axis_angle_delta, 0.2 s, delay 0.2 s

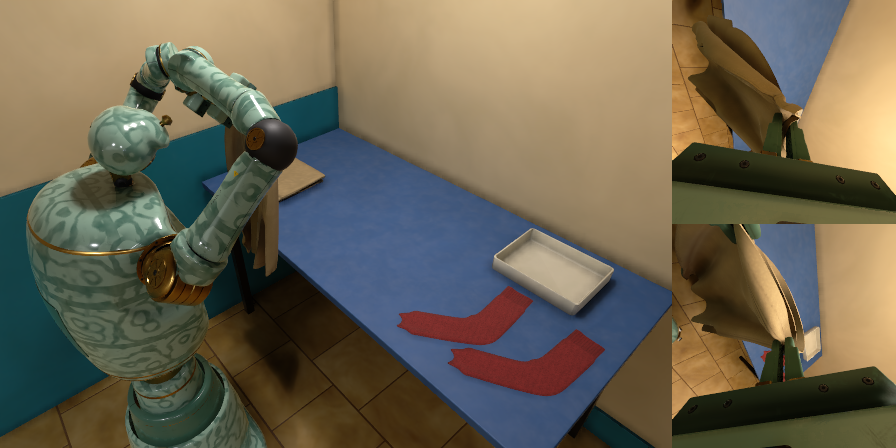R 408 -30 1328, 64 -5 -77, 77 2 64, 5. L 409 98 1309, 62 -22 -75, 77 0 64, 8. Base. Camera -76 -927 1778, 49 63 -61, 77 -64 -4

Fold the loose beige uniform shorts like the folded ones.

right position: 0.0 0.0 0.0; rotation: -0.57 -0.71 0.41 0.1; gripper: 0.0
left position: 0.0 0.0 0.1; rotation: -0.29 -0.87 0.41 0.2; gripper: 0.4
base: 0.0 0.0 0.0
